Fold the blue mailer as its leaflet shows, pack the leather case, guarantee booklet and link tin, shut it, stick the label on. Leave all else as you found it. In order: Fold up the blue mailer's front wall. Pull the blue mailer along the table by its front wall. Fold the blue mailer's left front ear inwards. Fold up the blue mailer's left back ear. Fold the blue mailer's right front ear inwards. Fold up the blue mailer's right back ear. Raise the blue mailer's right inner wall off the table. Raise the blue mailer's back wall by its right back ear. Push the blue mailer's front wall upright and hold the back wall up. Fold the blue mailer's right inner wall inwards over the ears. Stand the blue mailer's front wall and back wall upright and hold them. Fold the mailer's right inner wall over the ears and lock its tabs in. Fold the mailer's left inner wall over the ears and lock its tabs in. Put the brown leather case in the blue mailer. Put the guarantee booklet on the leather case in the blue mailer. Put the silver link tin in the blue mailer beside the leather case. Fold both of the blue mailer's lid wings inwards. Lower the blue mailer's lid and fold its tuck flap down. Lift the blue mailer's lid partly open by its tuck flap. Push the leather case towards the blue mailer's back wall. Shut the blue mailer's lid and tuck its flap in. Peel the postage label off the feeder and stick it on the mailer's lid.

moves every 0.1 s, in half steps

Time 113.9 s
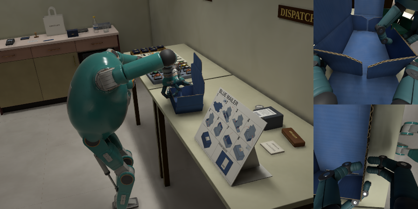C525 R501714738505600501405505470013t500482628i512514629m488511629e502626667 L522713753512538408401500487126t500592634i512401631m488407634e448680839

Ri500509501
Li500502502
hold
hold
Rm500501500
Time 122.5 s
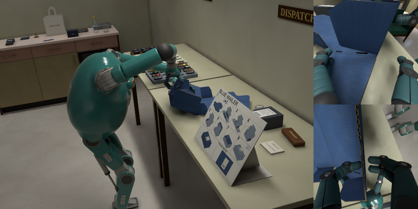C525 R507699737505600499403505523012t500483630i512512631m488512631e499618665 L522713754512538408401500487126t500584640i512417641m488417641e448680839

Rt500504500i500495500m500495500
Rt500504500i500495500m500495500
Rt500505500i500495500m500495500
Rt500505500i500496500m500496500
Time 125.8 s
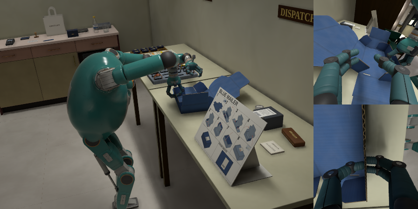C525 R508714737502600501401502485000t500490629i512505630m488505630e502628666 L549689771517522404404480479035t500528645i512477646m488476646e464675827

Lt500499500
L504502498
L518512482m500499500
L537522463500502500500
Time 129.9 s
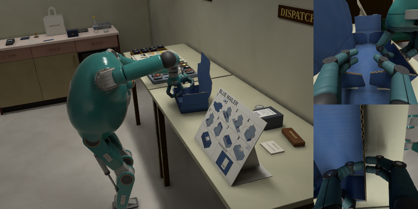C525 R508713737501600501401502485000t500489630i512506630m488505630e502629666 L532703748516523404402512487036t500527645i512474647m488474647e452690830

R502492502t500500499i500501500m500501500
R502458502500500498500t500499500i500501500m500501500e492470498
R502420498500502498500t500494500i500507500m500508500e486448490
R506406486502510498500t500485500i500516500m500518500e485444474
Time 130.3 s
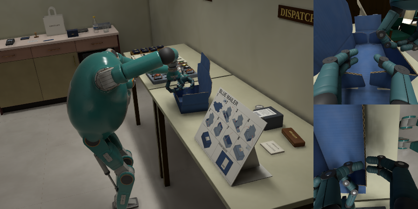C525 R508702737503600501401503486009t500485630i512511630m488511630e501623665 L532703748516523404402512487037t500528645i512474647m488474647e452689830

R513416468502522500500t500480500i500524499m500524499e485450458
R521434445504540500500t500486501i500518500m500518500
R528454423506554502500 Lt500501500m500499499
R532462413506560502500
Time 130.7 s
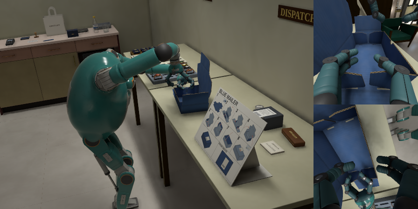C525 R513689723504600503402503518046t500468630i512530630m488531630e498614651 L532703748516523404402512487036t500528645i512474647m488474646e452690830

R532466411506560502500m500501500
R532470411506558504500t500500499e472482421 Lm500499500
R532474409506558504500e468484423
R532480409506554504500e468494423 Lt500501501
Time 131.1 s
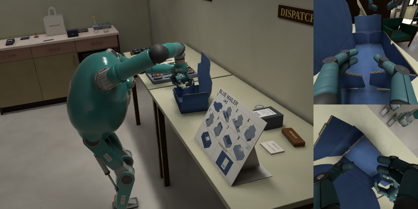C525 R520682704504600506419499559046t500468630i512531630m488531630e492611633 L532703748516523404402512487036t500528645i512474647m488474646e452689830

R532488405506550504500e466504425 Lm500500501
R531494403508546504500e464510425
R530502403508544504500e464510433 Lm500500501
R530504405508542504500 Lt500501500
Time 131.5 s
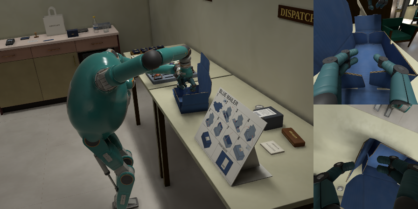C525 R526681686503599511441494580046t500468629i512531630m488531630e484612617 L532703748516524404402512487036t500527646i512474647m488474647e452690830

R530506405508538506500
R528512403506538506500
R528510405506538504500
R526508413506534504500
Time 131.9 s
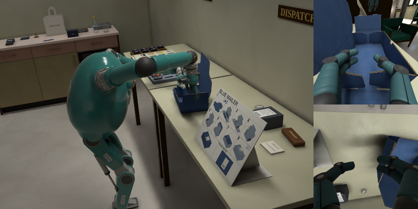C525 R533682663503599516470486594046t500468629i512531630m488531630e476616605 L532703748516523404402512487036t500527646i512474647m488473647e452689830

R522506427506528504500e475508473 Lt500501499
R517504448504520502500e480500483
R511502468502514500500 Lm500501500
R506502488
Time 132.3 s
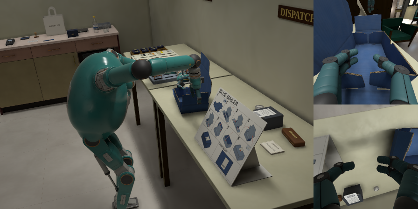C525 R536683654504598518483483597046t500468629i512531630m488531630e472618600 L532703748516523404402512487035t500526645i512474647m488474647e452690830

hold
Lt500502501
R500500500
R500504506502500500500
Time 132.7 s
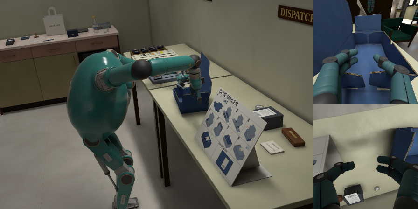C525 R537683653505598518483483597046t500468629i512531630m488531630e472618600 L532703748516523404402512487036t500527645i512474647m488474647e452690830

R497522534506502492500 L500518500
R492544560512502486500 L500520500
R493566558516500488500 Lt500502500
R495578544518498492500 Lm500500499
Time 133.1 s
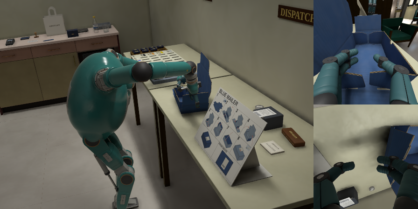C525 R535694664511595528483474595046t500468629i512531630m488531630e472620600 L532703748516523404402512487035t500527645i512474647m488474647e452690830

R497564544518498496500
R499540548518496500500
R499530544522494503500 Lm500499500
R499532536526494503500
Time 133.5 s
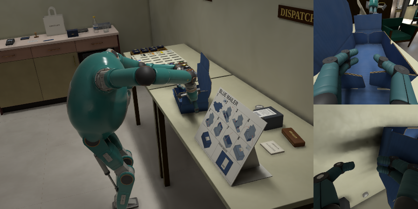C525 R534702673510591540480462590046t500468629i512531630m488531630e475626600 L532703748516524404402512487035t500527645i512474647m488475646e452690830

R499528532530496503500e504522496
R499522534530496505500e506524498 Lm500498501
R499512536526496503500
R499506536522496503500
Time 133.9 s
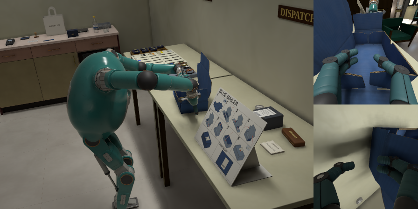C525 R533706682506579561479442578046t500468629i512531630m488531630e477631600 L532703748516524404402512487036t500527645i512474647m488474647e452689830

R499500530516496500500
R499500520510498500500
hold
hold
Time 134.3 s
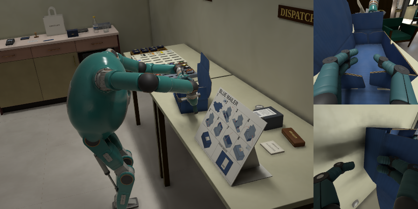C525 R533706685505575566479437574046t500468629i512531630m488531630e478634600 L532703748516524404402512487036t500527645i512474647m488473647e452689830

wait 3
R502502500
hold
Lt500502501
Lm500501500
hold
R502502506 Lt500501500
R497500528
R493498550
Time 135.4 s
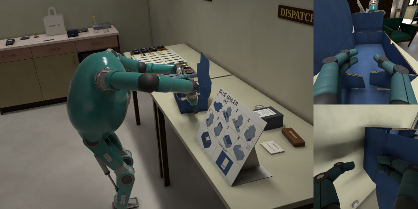C525 R532706688505575566479437574046t500468629i512531630m488531630e479634601 L532703748516524404402512487036t500527646i512474647m488474647e452689830

R486500562502500502500
R482502560504498500500e521496523
R487504550510498500500i500502502e518508516
R495506542514498502500t500502500i500503503m500501501e514518510
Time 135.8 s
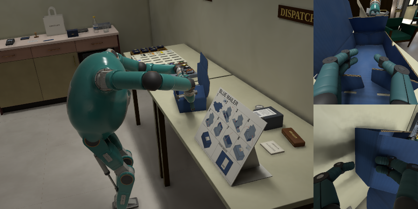C525 R529706698504573569478434572043t500468629i512526628m488529629e482634604 L532704748516524404402511487038t500529646i512474647m488473647e452690830

R503512528512498502500i500503504m500500502 Lm500501500
R510518514t500504500i500502504m500499502 Lt500499499
R508526506496500500500t500504499i500500502m500498501 Lt500498499
R504530504490502500500t500508498i500495500m500495499 L500514498m500502500
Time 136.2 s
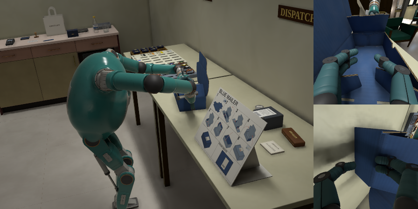C525 R530707701502569573478429567039t500471629i512527629m488528630e484638605 L532704748515524404401511487038t500528645i512474647m488473647e452690830

R500534506482504500500t500512495i500490498m500491497 Li500501500
R498532508474504497500t500513495i500489498m500490497 Lt500495499i500504499m500505499
R494534508468504499500t500495502i500503504m500503502 Lt500490498i500507498m500508498
R490540510464504501500i500505506 Lt500489497i500508498m500510498
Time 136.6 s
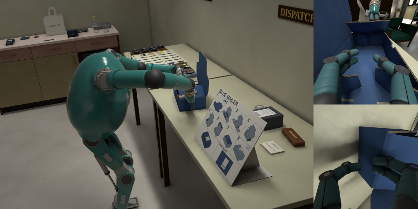C525 R530709701505577563479439576022t500482626i512522624m488520627e486632609 L531704748515524404401511487031t500524644i512478646m488475646e452690830

R488546510462504503500i500506509m500508504e534448569 Lt500493499i500504499m500507499
R484552514460504503500m500507504 Lt500500501i500499501m500503500
R504502504500500500500t500500501i500502509m500506505 L504502506500500500500t500504501i500496501m500501500
R504504506508498500500t500501500i500502511m500506506 L504502506t500504501
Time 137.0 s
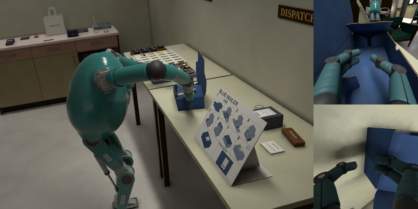C525 R528711701504584554481447583037t500473629i512527630m488526630e488627613 L531705749516525404402512487023t500519644i512480645m488478645e452690830

Ri500500505m500500501
Ri500500502m500498499
Ri500501500
Ri500500498m500498499 Lt500506501i500496501m500496501
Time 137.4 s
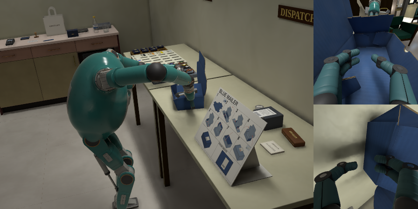C525 R530709701507583555480447583036t500474629i512526635m488526631e487627613 L532704749516525404402513487026t500522644i512478646m488478645e452690831

L502504498498500502500m500495501
Ri500499498 Lm500495501
Ri500500498 Lm500497501
Ri500500498 Lm500499501
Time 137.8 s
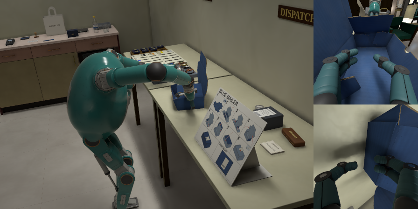C525 R530709701507583555480447583034t500474629i512525632m488525631e487626613 L532704749516524404402512487037t500527645i512475647m488472647e452690830

hold
Ri500500499 Lm500502500
R500504488 L500504504498504508500
R501506470t500499500i500501500m500501500 L498500510496510516500m500503500
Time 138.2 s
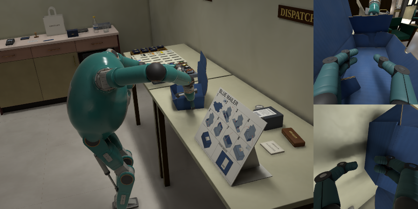C525 R530709699507584555481447583034t500474629i512525630m488525631e487627613 L532704749513524404401509489037t500527645i512474647m488472647e453689830

R503510456t500494500i500507500m500506500 L498500514493514522500
R503510452i500508500 L500500516493514524500
R501502450496502500500i500505500 L499502520495510522500m500501499
R497492452492504500500i500501500e476480481 L497506524496502518500
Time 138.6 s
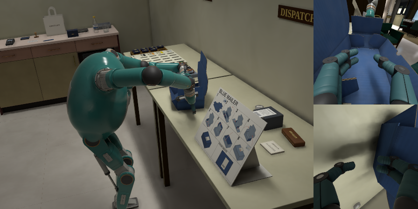C525 R531710689508584553481449584046t500469629i512532630m488531631e482628606 L531702753502522403400495497035t500527645i512474647m488475647e457687828

R493478458486506500500e476466487 L493508528498496514500
R491462464480510497500 L493508530498494512500
R491460470480512497500 L493512522498496504500m500498500
R493460474482510498500 L496516512498498494500
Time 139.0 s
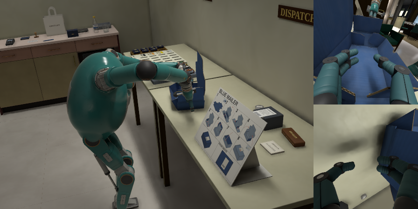C525 R529702681513590541486461591046t500468629i512531630m488531631e477620604 L529702757504522403400493494035t500527645i512474647m488475646e454686831

R495472478484508500500 L498520504498498488500m500498500
R496482486490504500500 L500522500500498486500
R500492494496502500500 L500526500500500484500
L498528500498500482500
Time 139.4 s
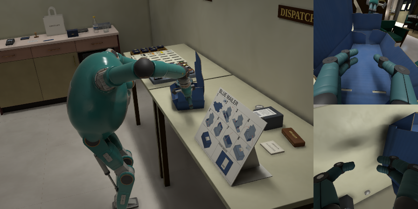C525 R528699677515593534489467594046t500468629i512531630m488531631e474617603 L529706758508523403400505493036t500527645i512474647m488474646e452689831

L500518498496500488500t500500501
L500508498496500494500
hold
hold
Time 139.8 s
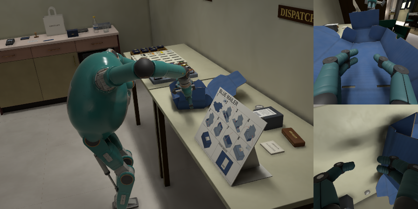C525 R528699677515593534489467594046t500468629i512531630m488531631e474617603 L529707757508521403401509493036t500527646i512474647m488473646e451691830

hold
L500500500
hold
R498502500
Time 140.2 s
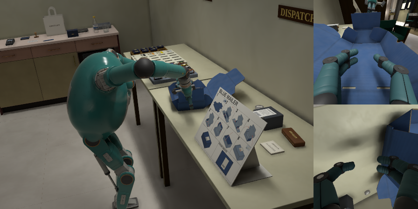C525 R528699678515593535489467594046t500468629i512531630m488531631e474617603 L529707757509521403401509493036t500527646i512474647m488473646e451691830

hold
hold
R494498498498498500500t500502500m500499500
R472476495492488500500t500503500i500499500
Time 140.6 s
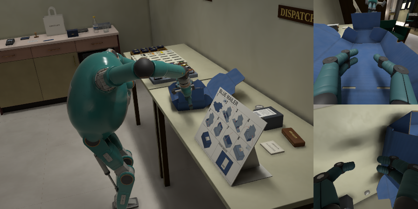C525 R528699677514593534488467594046t500468629i512531630m488531631e474617603 L529707757509521403401509493036t500527646i512474647m488473646e451691830

R450454495486476498500t500507498i500495499m500495498
R444450499484470496500t500502500i500499500m500499500e474474493
R446456505484466496500t500506499i500495499m500495499
R449464521484460496500t500498501i500499501m500500501
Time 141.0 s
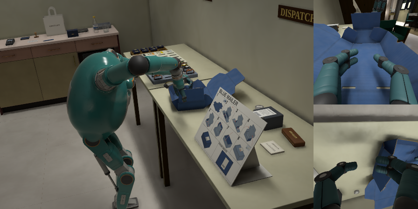C525 R517689676512596526468479592038t500473629i512528630m488528630e469613601 L529707757509521403401509493036t500527646i512474647m488473646e451691830

R451472537482452496500
R451478551482444496500
R452480559482440496500
R456484565482438494500e537468559
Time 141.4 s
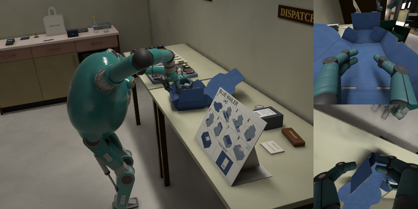C525 R504683687507599516429494570040t500471629i512528631m488528631e473608608 L529707757509521403401509493036t500527646i512474647m488473646e451691830

R460488569484438494500e538466571
R470494581484440496500e546470585
R480502592484442496500e553480603
R489512598486444494500e551490609
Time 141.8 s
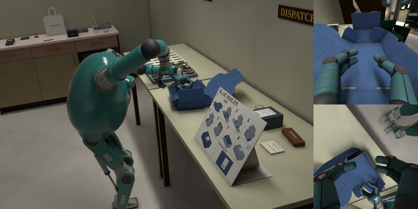C525 R498683704506600506405504532040t500471629i512528631m488528631e483602626 L529707757509521403401509493036t500527646i512474647m488473646e451691830

R497516602488446494500e545496615
R501524600488454494500e537502617
R503530598490462494500e529510617
R502542592494472494500e525524607
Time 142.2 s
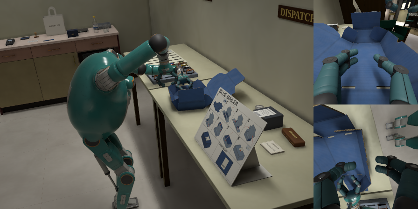C525 R498689726509600500400509499040t500471629i512528631m488528631e492602652 L529707757509521403401509493036t500527646i512474647m488473646e451691830

R502546590498482492500e517524598
R504556584500490492500e512532592
R504558578500494492500e506532586
R507564556500498492500
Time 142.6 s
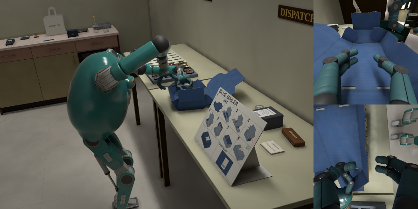C525 R498699742513599500401513491040t500471629i512528631m488528631e494609673 L529707757509521403401509493036t500527646i512474647m488473646e451691830

R509568534t500504500i500496500m500496500
R510570514502500496500t500505500i500495500m500495500
R510560504i500495500m500495500
R508534500t500503500i500495500m500495500
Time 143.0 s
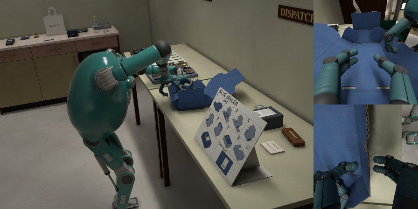C525 R500715747516599501402516491031t500476629i512523631m488523631e496618681 L529707757509521403401509493036t500527646i512474647m488473646e451691830

R502512498500500498500i500495500m500495500
Rt500502500i500495500m500495500
Rt500503500i500495500m500495500
Rt500504500i500495500m500495500
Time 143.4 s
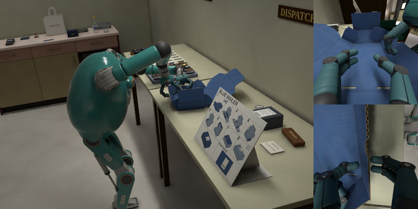C525 R500715746517599501402517491022t500478629i512517631m488517631e497618681 L529707757509521403401509493036t500527646i512474647m488473646e451691830

Rt500504500i500495500m500495500
Rt500504500i500495500m500495500
Rt500504500i500495500m500495500
Rt500504500i500495500m500495500
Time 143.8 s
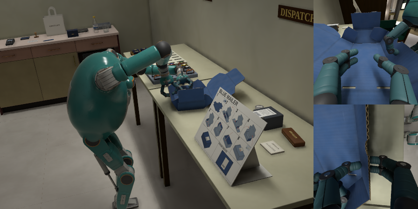C525 R500715746517599501402517491011t500483630i512511631m488512631e497618681 L529707757509521403401509493036t500527646i512474647m488473646e451691830

Rt500504500i500495500m500495500
Rt500504500i500495500m500495500
Rt500505500i500495500m500495500
Rt500505500
